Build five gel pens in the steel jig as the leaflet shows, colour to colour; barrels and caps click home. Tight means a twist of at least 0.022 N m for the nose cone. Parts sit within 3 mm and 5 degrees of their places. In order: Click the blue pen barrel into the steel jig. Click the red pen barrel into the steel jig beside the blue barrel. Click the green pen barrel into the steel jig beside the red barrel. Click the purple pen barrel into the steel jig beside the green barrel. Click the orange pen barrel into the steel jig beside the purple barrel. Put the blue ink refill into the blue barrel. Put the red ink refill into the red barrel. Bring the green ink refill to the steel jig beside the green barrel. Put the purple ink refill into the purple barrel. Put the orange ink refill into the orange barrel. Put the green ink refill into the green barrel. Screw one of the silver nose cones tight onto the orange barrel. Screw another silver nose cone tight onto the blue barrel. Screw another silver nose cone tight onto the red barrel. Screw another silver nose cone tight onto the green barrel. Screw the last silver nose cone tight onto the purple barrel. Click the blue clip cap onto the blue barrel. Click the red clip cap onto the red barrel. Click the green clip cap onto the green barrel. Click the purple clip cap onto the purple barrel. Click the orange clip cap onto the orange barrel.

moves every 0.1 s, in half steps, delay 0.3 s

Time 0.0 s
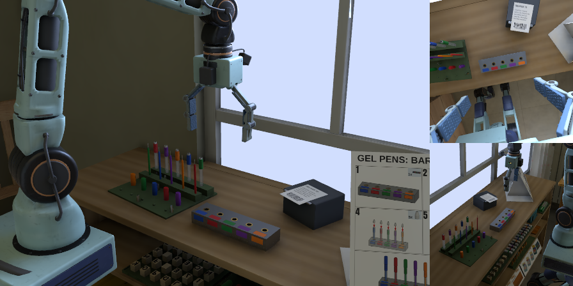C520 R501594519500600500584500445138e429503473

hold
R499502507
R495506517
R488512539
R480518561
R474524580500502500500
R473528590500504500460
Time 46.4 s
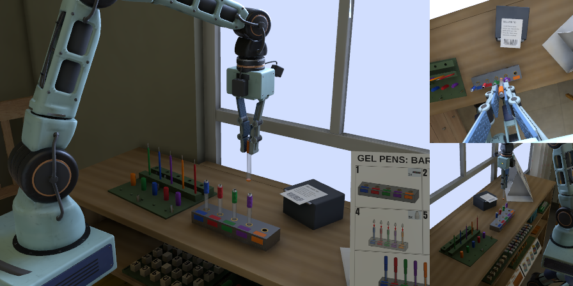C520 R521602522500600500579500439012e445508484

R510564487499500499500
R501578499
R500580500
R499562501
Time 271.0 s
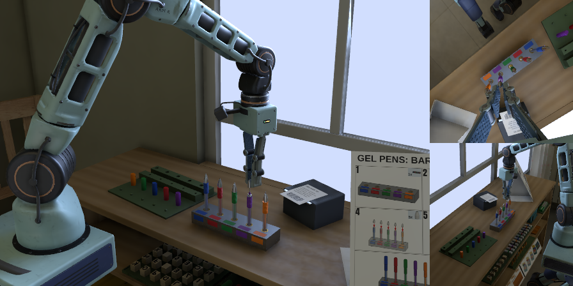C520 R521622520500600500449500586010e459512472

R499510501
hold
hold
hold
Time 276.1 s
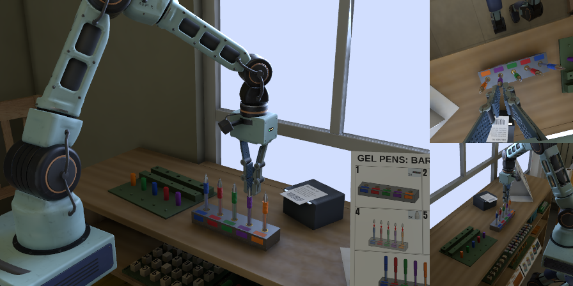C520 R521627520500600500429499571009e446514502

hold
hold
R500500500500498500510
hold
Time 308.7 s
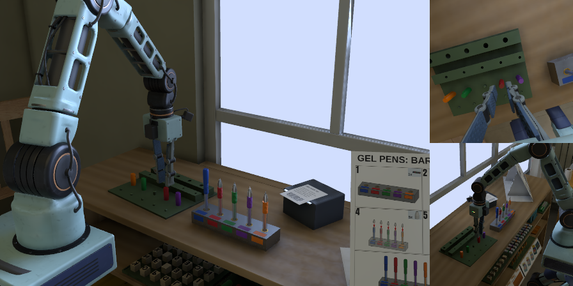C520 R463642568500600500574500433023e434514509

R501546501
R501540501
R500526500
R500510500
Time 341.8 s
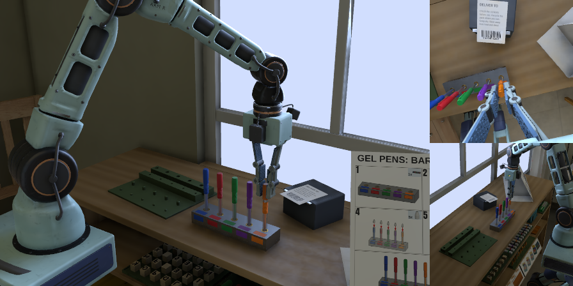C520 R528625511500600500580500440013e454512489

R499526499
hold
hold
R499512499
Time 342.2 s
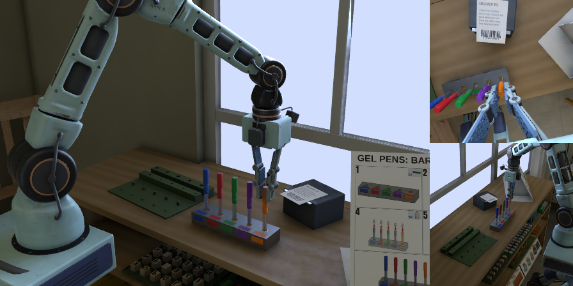C520 R528626511501600501580500440013e455513489

R500500500
R500498500
R500496500500500500510
hold
hold
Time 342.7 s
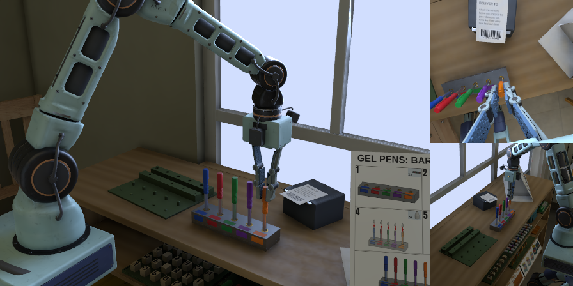C520 R528626511500600500580500440013e455513489

R500500500
R500498500
R500488500
R500474500
R500450500
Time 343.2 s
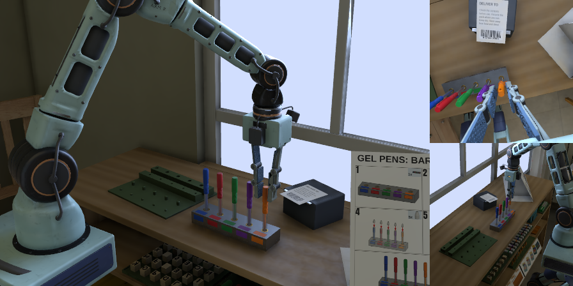C520 R528626511500600500580500440023e455513489

R497428497
R487418485
R478418471500500500540
R466434457500500500540
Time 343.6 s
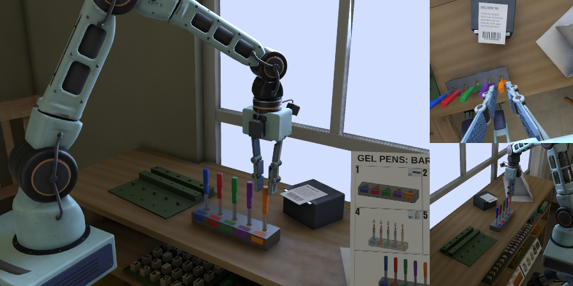C520 R528620511500600500580500440023e452511487

R462454450499500501540
R469470460500502503535
R480482475
R491492489499500501500
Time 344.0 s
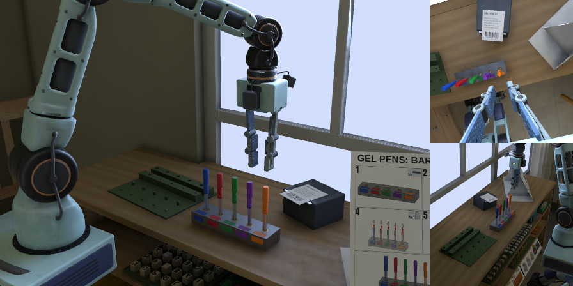C520 R523603506501600500580499440035e443506480

hold
hold
hold
hold
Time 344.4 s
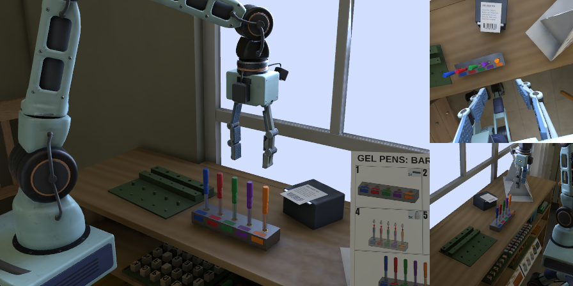C520 R519598499500600500580500439069e437504476

hold
hold
hold
hold
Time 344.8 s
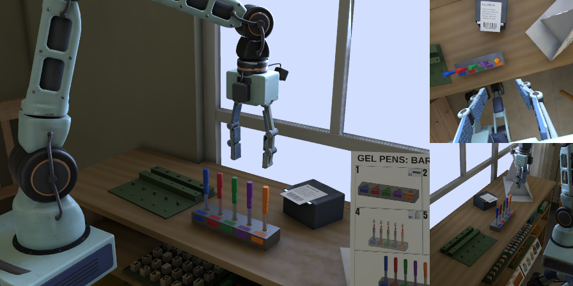C520 R519598499500600500580500440069e437504476

hold
hold
hold
hold
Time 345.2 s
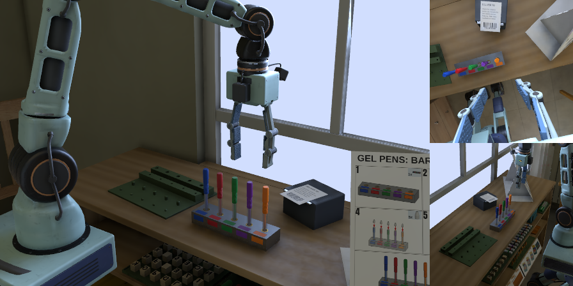C520 R519599500500600500580500440069e437504476

hold
hold
hold
hold
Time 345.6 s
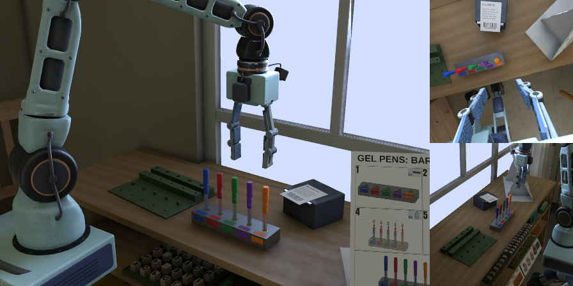C520 R519599500500600500580500440069e437504476

done
